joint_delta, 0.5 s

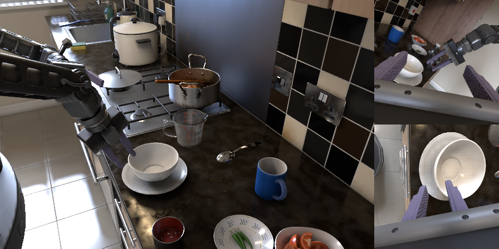R joints 26 6 53 128 -41 41 124, 459 -78 1033, 37 11 -92, 88 27 39, 35. L joints -67 -26 -92 124 44 69 79, 419 188 1158, 31 -95 -7, -88 -31 36, 110. Torso joints 577. Camera 322 -745 1545, 37 77 -53, 90 -44 0

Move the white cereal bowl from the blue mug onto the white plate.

R513415511478641540385520 L501501501500501499500500
